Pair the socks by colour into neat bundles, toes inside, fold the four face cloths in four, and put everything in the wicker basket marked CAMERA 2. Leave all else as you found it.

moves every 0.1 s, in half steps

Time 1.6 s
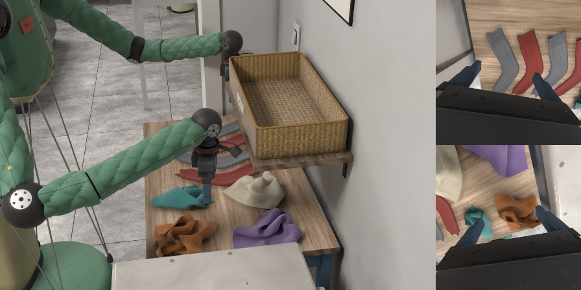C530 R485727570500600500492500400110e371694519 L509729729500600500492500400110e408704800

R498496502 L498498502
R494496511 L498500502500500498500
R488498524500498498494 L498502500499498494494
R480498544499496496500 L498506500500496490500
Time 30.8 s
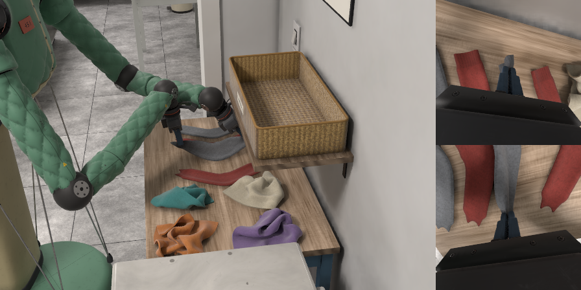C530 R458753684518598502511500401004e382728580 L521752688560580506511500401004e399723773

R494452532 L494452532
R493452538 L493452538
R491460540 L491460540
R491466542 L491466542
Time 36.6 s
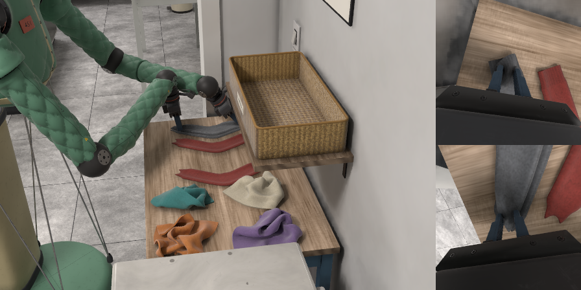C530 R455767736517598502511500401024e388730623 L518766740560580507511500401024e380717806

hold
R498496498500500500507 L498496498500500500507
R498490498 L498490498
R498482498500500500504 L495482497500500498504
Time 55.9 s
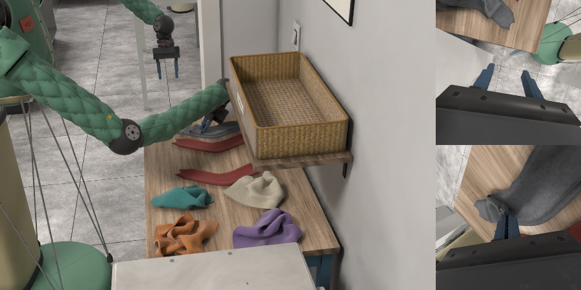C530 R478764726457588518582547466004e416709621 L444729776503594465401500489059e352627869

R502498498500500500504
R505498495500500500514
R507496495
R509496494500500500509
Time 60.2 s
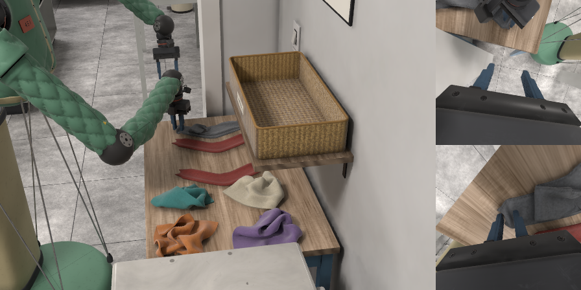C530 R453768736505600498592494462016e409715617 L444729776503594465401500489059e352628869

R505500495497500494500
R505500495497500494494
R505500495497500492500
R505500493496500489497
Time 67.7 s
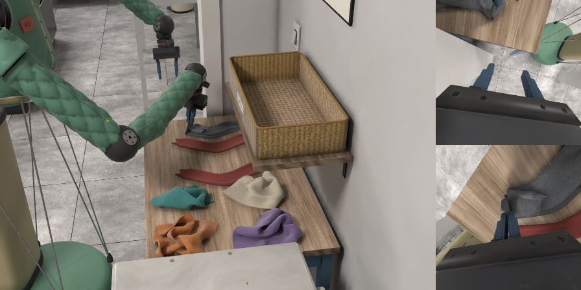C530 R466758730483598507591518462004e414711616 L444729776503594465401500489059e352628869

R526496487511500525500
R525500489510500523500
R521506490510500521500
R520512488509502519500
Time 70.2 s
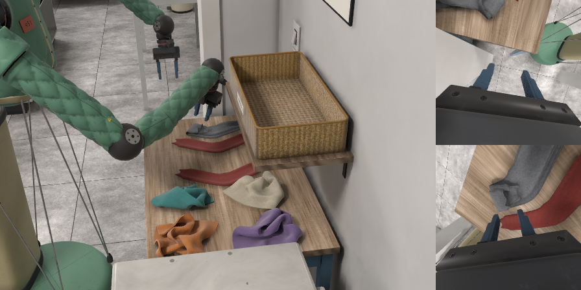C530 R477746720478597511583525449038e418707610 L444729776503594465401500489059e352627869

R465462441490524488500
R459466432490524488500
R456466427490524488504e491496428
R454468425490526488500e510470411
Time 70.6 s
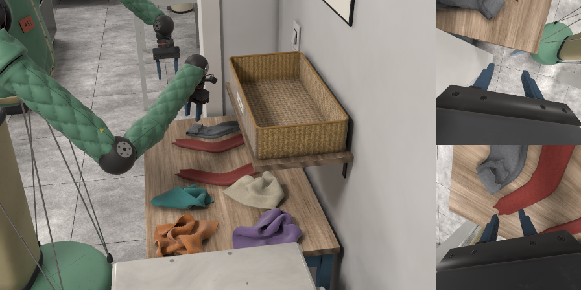C530 R468739705490599507574512433042e414709595 L444729776503594465401500489059e352627869

R453470421490526488500e510466411
R453474421490524488500e507464415
R454478423490524490500e500470423
R458478426492526491500e493474430
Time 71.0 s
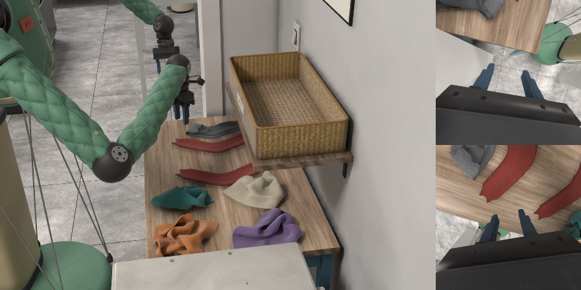C530 R459734689500600501560501420042e414702574 L444729776503594465401500489059e352627869

R459482430497526494500e493472430
R461484432499524494500e486478431
R461484432501524494500e468494437
R459484428501526496500e456502439
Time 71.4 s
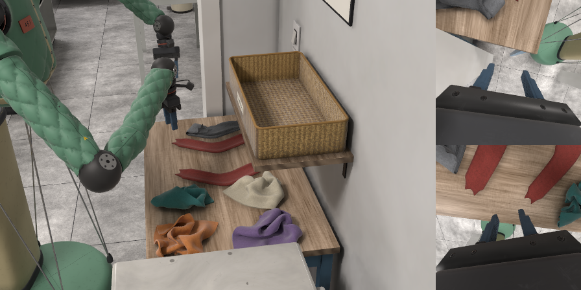C530 R451731675505600501544498410042e409699558 L444729776503594465401500489059e352627869

R459486430501526496500e455504441
R459488428501526494500
R459486428501526494500
R458488426503524493500
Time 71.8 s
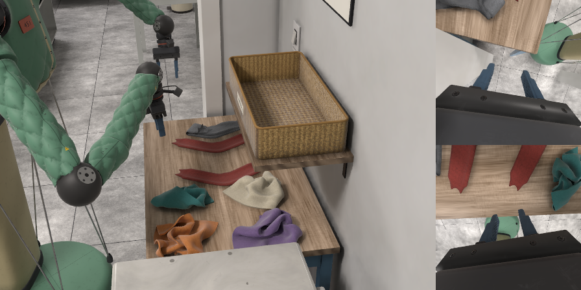C530 R442728659510600500526498403042e398699544 L444729776503594465401500489059e352627869

R456490427503524493500
R458490424501526494500
R456492425501526496500
R456494423501526496500
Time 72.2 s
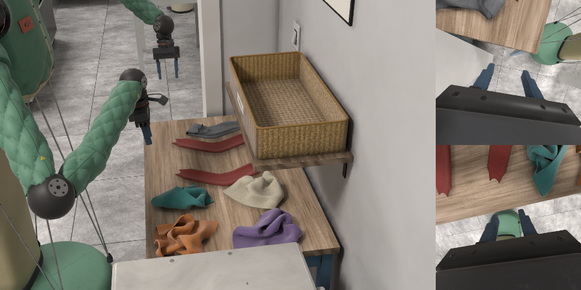C530 R433727644514599500507499400042e383698530 L444729776503594465401500489059e352627869

R458494424501524494500e440476438
R464496437501520494500e450476448
R473498454501514496500
R486498476500508500500
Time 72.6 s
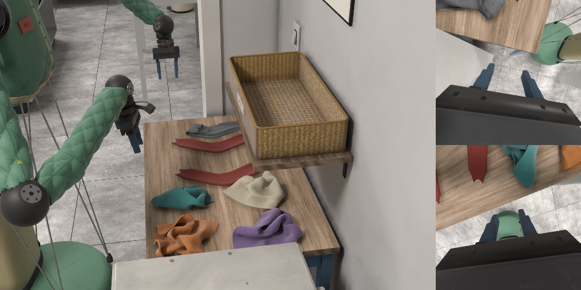C530 R427727632518598499494500400042e371693518 L443729776503594465401500489059e352628869

R495498493
hold
hold
B500499500
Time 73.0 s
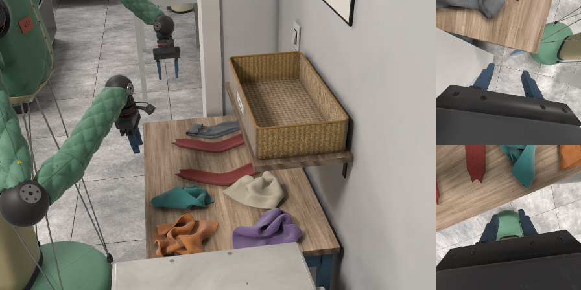C530 R427727632517599498494499400042e371693517 L444729776503594465401500489059e352628869

B503493503
R497498496 B507482509
B512469516
B517459521
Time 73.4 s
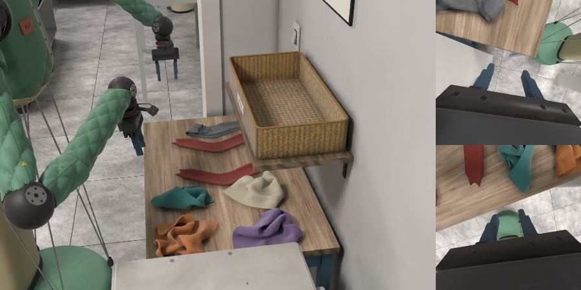C530 R431726627517599499497499400042e376692511 L443729771504594465401500486059e350628862

B521450526
B523444528
B523443528
R497496506500500498500 B524442529
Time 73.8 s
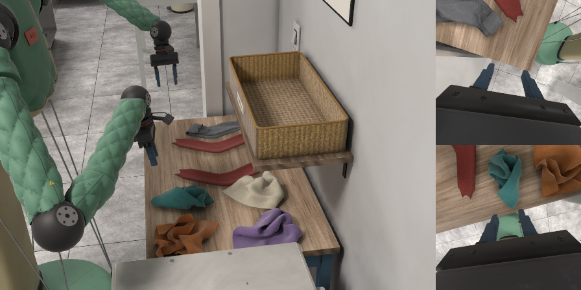C530 R443727611517599501505500400042e397692494 L443729757507594466402500478059e343628842

R496496504 B522447527
B518456522
B513467516
B509477511
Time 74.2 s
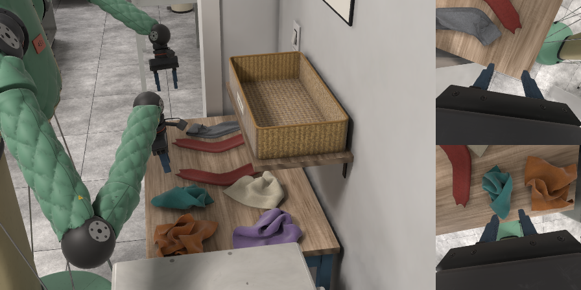C530 R453727602517598502511500401042e416693481 L444729747509594467404500472059e338627824

R494496504
hold
hold
hold
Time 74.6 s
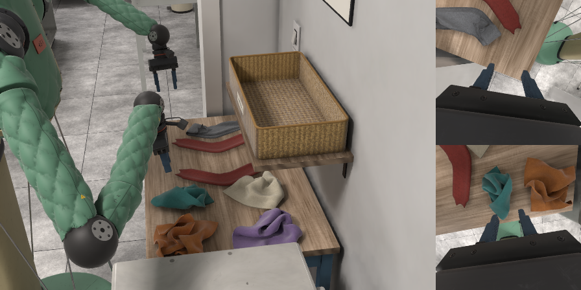C530 R453726602518598501512499401042e418693480 L444729747510594466404500472059e337627822

hold
hold
hold
hold
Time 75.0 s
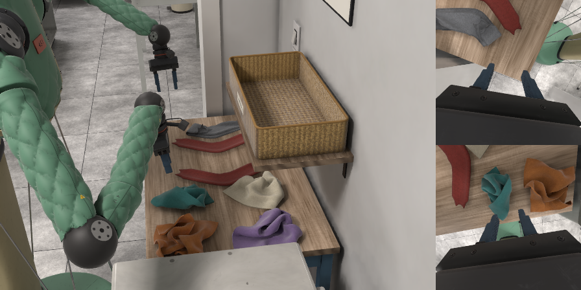C530 R453727602517598502511500401042e418692479 L444729747509594467404500472059e337628822

hold
hold
R498498498
L502498496
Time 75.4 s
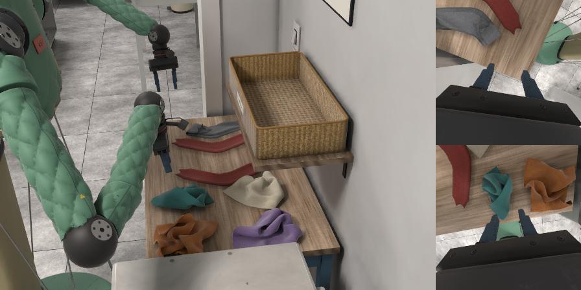C530 R453727602518598501512499401042e418693479 L444729747509594467404500472059e337627822

L506500494
L510502494502502500500
L512504494504502498500
L516506492
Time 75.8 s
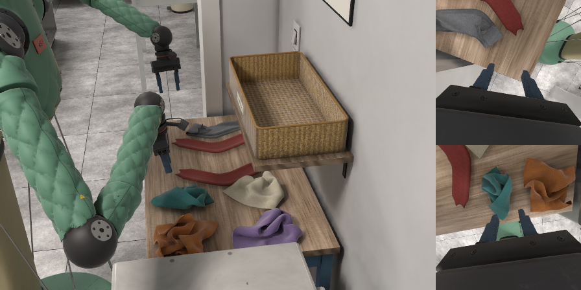C530 R453727602517598502511500401042e418693479 L447730746510594468404500473059e339632821

L520506492504502498500
L526508490504502498500
L530510490506502500500e520570486
L534512488506500500500e522580482
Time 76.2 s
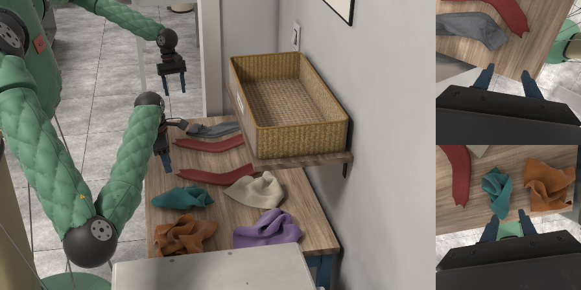C530 R453727602518598502511499401042e418692479 L453733744510595471403502474059e342641820

L536514488506500498500e524578480
L540514488508500498500e528578478
L542514486508500498500e532582472
L542512484508498498500e532584468
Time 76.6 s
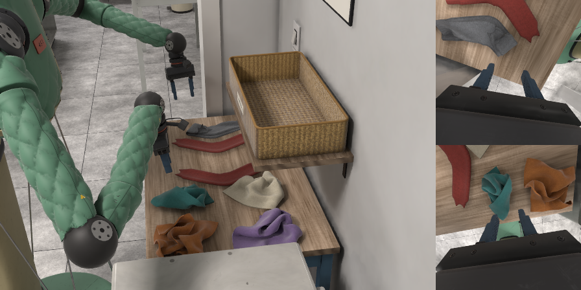C530 R453727602518598502511499401042e418693479 L462736742511596475404504474059e347656816

L544514484510498498500e536586464
L546512484510496500500e540588460
L548512482508494500500e540588454
L548512480508494500500e542588450
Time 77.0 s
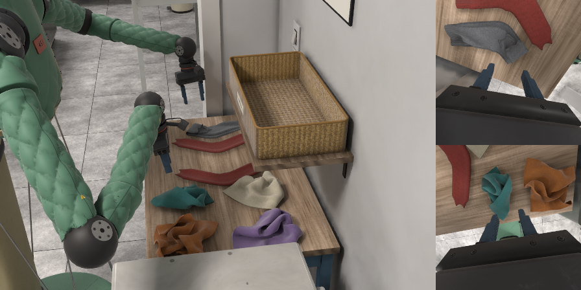C530 R453727602518598502511499401042e418693479 L472740739511598481404505471059e353673808

L546510480510494500500e542586446
L544508480510492500500e544582444
L542508478510492502500e544580440
L540508476508492502500e544576436
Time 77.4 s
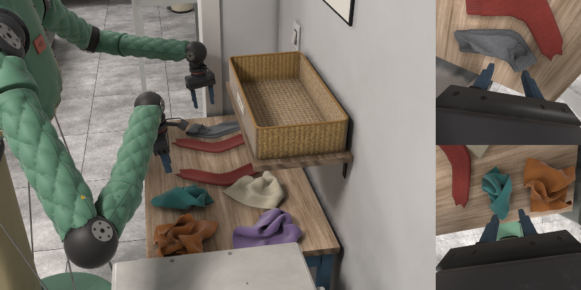C530 R453727602518598502511499401042e418693479 L482742735511599488406506467059e361689797

L538508476508490502500e544570436
L534506478508490504500e542564436
L530504474506490504500e544562434
L528504474506490504500e540556436
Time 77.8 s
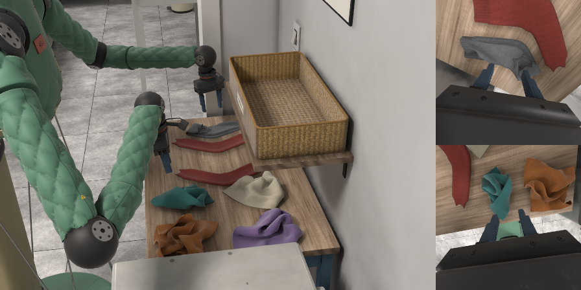C530 R453727602518598502511500401042e418693479 L489744730508599493409505460059e368702785

L524504474506490504500e540552436
L522502476506490506500e538546438
L518502478506492506500e536540442
L514502478504492504500e532534446
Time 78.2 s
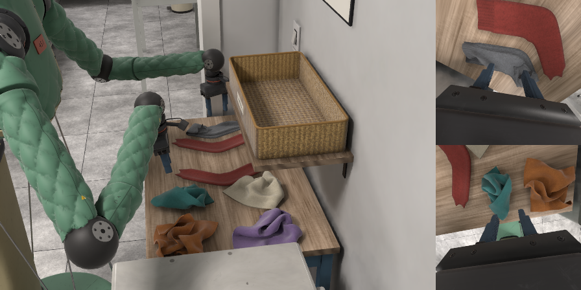C530 R453727602518598502511500401042e418693479 L494746725504600497411503454059e375712772

L512502478504492504500e528530450
L510500482504492504500e528526454
L508498484502494504500e526522458
L506498486502496504500e522516466
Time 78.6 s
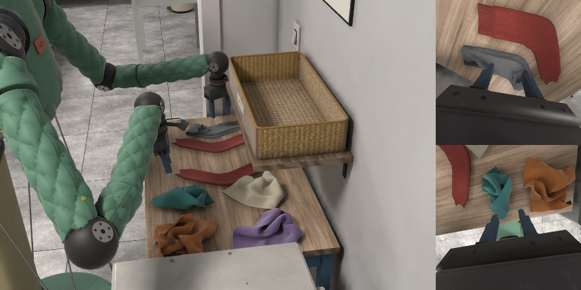C530 R453727602518598502511500401042e418693479 L497746722501600499414501450059e379718763

L504500488502496502500e520512470
L502498492502498502500e516508478
L500498494
hold
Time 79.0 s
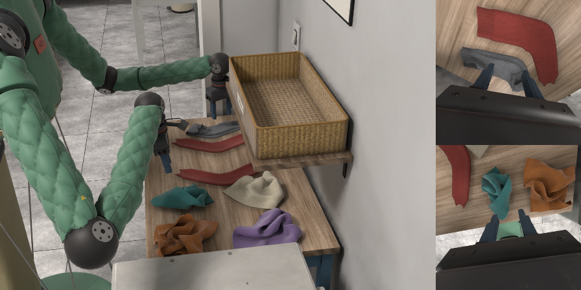C530 R453727602518598502511500401042e418693479 L497747720500600500414500449059e381720759

L498498500500498500500
hold
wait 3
L498496502
hold
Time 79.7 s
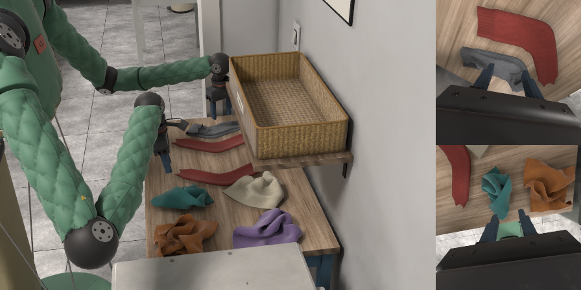C530 R453727602518598502511500401042e418693479 L497746720500600500415500448059e381720759

hold
hold
L508504508
L522510518
